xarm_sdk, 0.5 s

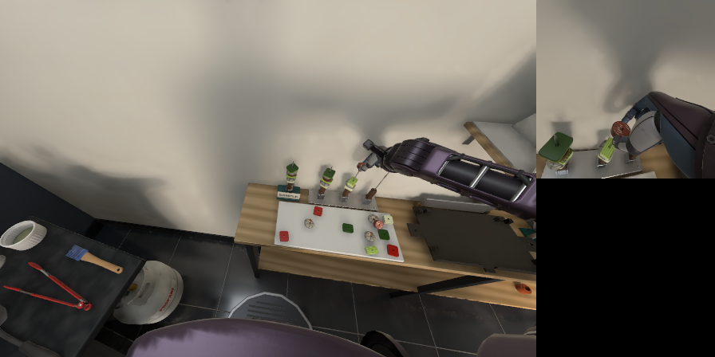R 553 -238 220, 19 29 -94, 87 -50 2, 13, tips 13 22 104, 13 57 105, 5 37 53, -8 35 47, -18 35 43. Base. Head 8 52. Camera 126 8 649, 61 9 -79, 14 -99 0
arm.set_servo_cartesian([552.7, -238.1, 219.6, 178.6, -20.0, 60.5])
arm.set_gripper_position(133)
arm.move_thumb(12.7, 22.1, 104.2)
arm.move_index(13.2, 57.1, 105.0)
arm.move_middle(5.2, 37.5, 53.0)
arm.move_ring(-8.2, 35.3, 47.3)
arm.move_little(-18.4, 35.2, 42.8)
base.move(0.0, 0.0, 0.0)
head.move(8.0, 51.9)

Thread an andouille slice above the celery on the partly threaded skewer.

arm.set_servo_cartesian([553.5, -237.5, 188.0, 178.5, -20.1, 60.4])
arm.set_gripper_position(1)
arm.move_thumb(13.3, 29.2, 102.4)
arm.move_index(14.0, 49.9, 103.4)
arm.move_ring(-8.2, 35.4, 47.1)
arm.move_little(-18.1, 34.9, 43.1)
base.move(-0.2, -0.1, 0.0)
